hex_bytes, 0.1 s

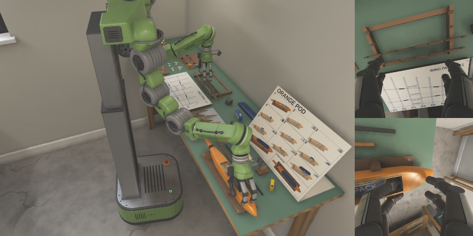R 230 926 611, 9 90 -42, 33 -42 -84, 52, tips 18 -34 147, 18 33 146, -18 33 146, -18 -32 146. L 150 895 1458, 0 100 0, 14 0 -99, 126, tips 18 74 147, 18 -74 147, -18 -74 147, -18 74 147. Base. Camera 998, -1 65 76, 100 2 0

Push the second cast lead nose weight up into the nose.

8027D477C800800800A8D80E83E7E68007C07F38007C07F38008407F3801805800800800800000800800800800800800800800800800800800800800800
